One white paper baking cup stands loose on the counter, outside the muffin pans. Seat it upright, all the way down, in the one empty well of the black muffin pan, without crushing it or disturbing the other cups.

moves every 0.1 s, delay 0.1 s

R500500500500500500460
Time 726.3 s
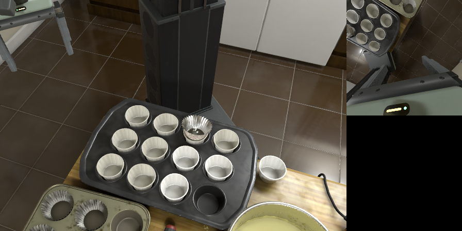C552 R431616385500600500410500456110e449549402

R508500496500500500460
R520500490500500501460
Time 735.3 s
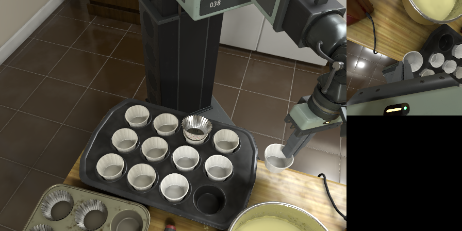C552 R569656349483598494408482465004e573590377

R477500489
R465500483
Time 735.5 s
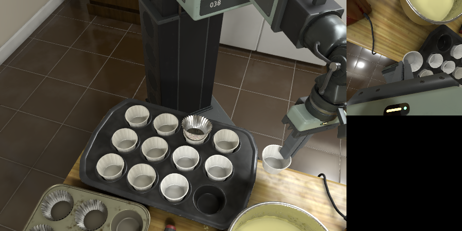C552 R566656348483598494408482465004e572590377

R458500479
R455500478
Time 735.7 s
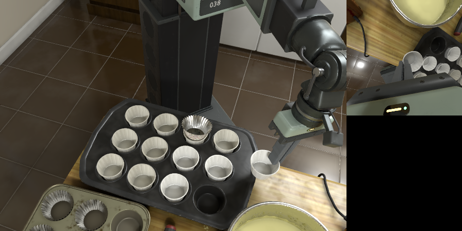C552 R558656344484598494408482465004e566590373

R455500478
R456500478
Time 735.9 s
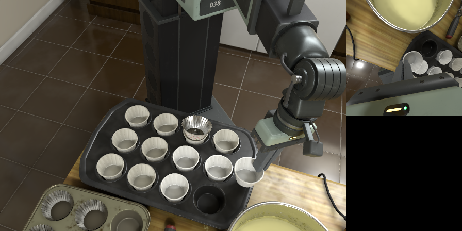C552 R549656339484598494408483465004e558590369

R457500478
R464500482
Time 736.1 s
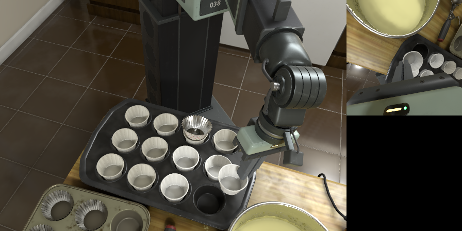C552 R539656334483598494408482465004e550590365

R474499488
R486499494
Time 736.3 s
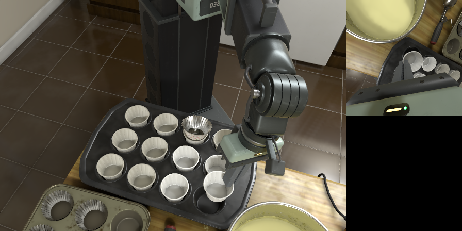C552 R532656331483598494408482465004e544590361

hold
hold
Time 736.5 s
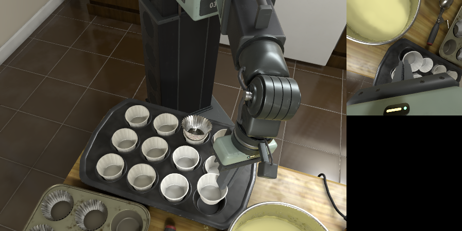C552 R530656330483598494408482465004e541590359

hold
R500502500
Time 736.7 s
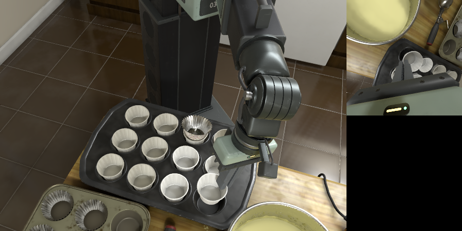C552 R530656330483598494408482465004e541590359

R500509500e500509500
R500517500e500517500
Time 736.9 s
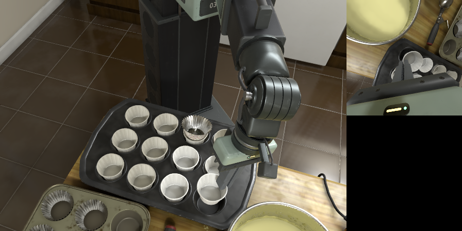C552 R530657330483598494408482465004e541591359

R500524500e499521500
R500525500e499523500
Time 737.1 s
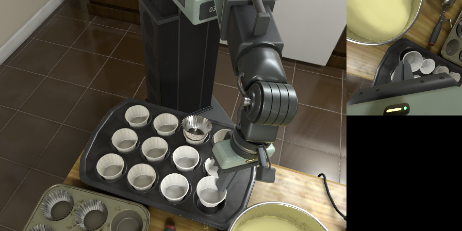C552 R530661330483598494408482465004e541594359

R500522500e500523500
R500515500e501516500
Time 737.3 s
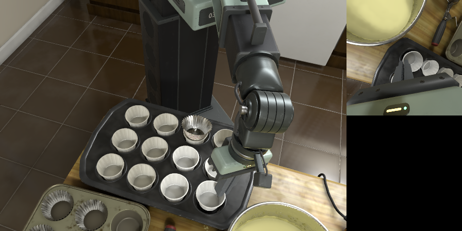C552 R530667330483598494408482465004e541601359

hold
hold
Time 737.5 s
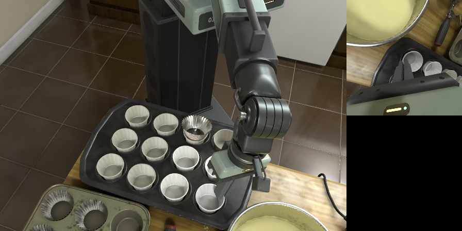C552 R530669330483598494408482465004e541602359

hold
hold
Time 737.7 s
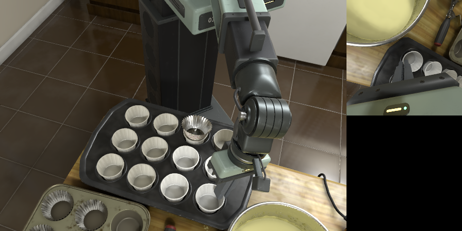C552 R530668330483598494408482465004e541603360

R500500500500500500514
hold
hold
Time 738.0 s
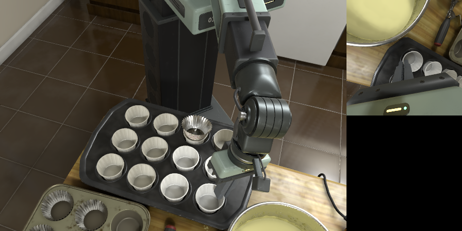C552 R530668330483598494408482465004e541602359

hold
hold
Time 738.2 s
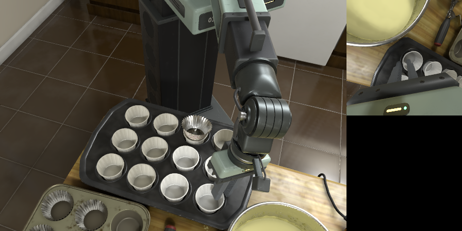C552 R530668330483598494408482465018e541602359

hold
R500499500
R500494500e500494500
R500485500e500486500
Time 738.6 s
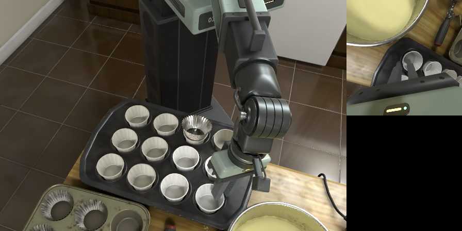C552 R530668330483598494408482465018e541602359

R500477500e501479500
R500472500e502477501
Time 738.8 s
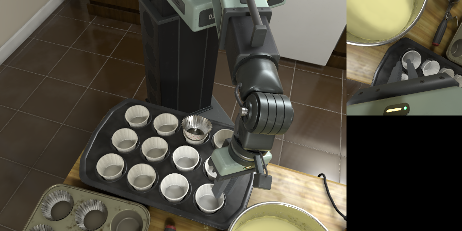C552 R530664330483598494408482465018e541600359

R500471500e502477501
R501471500e502478501
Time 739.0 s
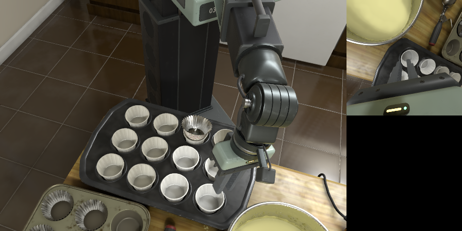C552 R530659330482598493408481465018e541595360

R501471500e501478501
R500475500e499478500
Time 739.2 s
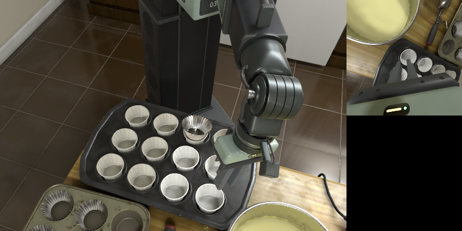C552 R530654330482598493408480465018e542590360

R500483500e497482499
hold
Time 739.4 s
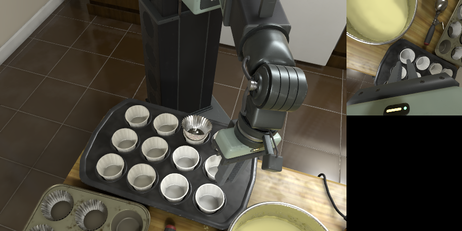C552 R530649330482598493408481465018e541585360

R500499500
hold
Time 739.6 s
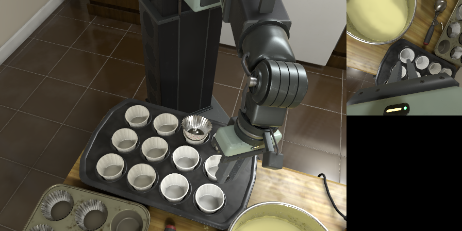C552 R530648330483598494408482465018e541582359

hold
hold
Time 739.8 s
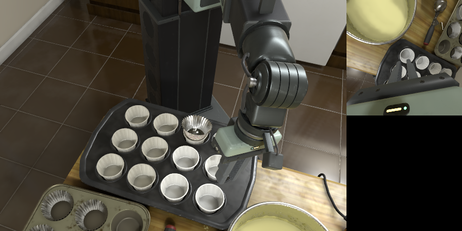C552 R530649330483598494408482465018e541583359

hold
hold
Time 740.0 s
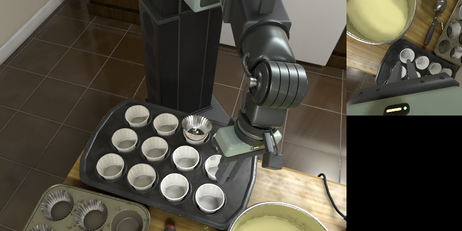C552 R530649330483598494408482465018e541583359

hold
hold
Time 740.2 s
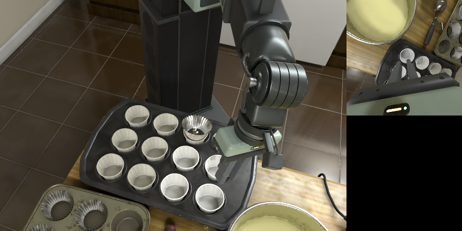C552 R530649330483598494408482465018e541583359

hold
hold
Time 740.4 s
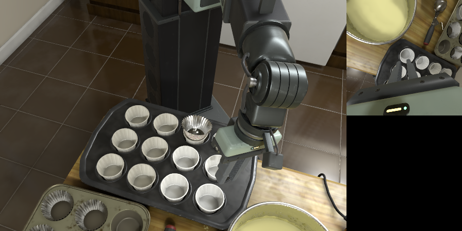C552 R530649330483598494408482465018e541583359

done
